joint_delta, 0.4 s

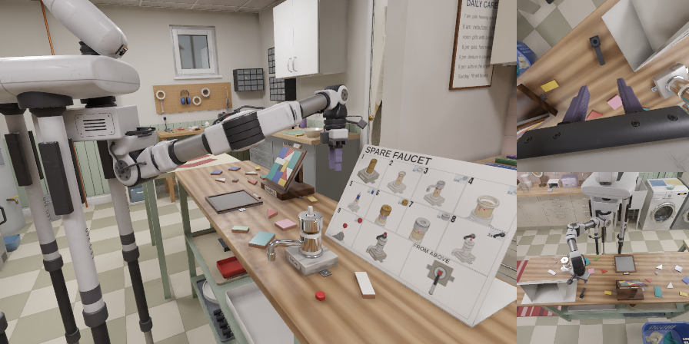R joints 32 106 -87 68 -80 103 40, 852 8 187, -2 -9 -100, -7 -99 9, 46. Torso joints 623. Base. Camera 497 -896 439, 11 96 -26, 99 -13 -6

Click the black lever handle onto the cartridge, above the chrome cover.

R447445457475455440464500 B500500500
